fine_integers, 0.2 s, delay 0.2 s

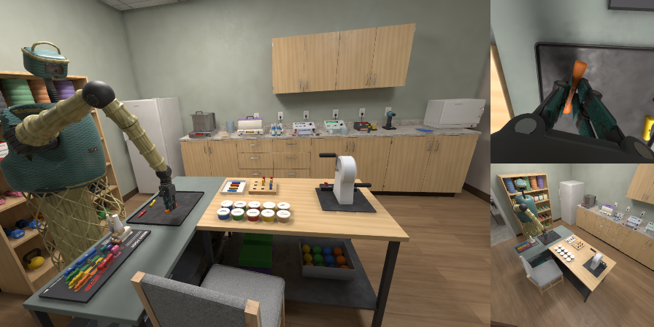R 664 -45 75, 0 0 -100, -96 26 0, 13. Base. Camera 1313 -1060 712, -16 93 -33, 99 15 -6
66435,-4516,7469,-19068,24943,-68,1333,0,0,0

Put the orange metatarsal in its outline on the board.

64910,-8399,10118,-15535,27297,47,0,-4,4,0
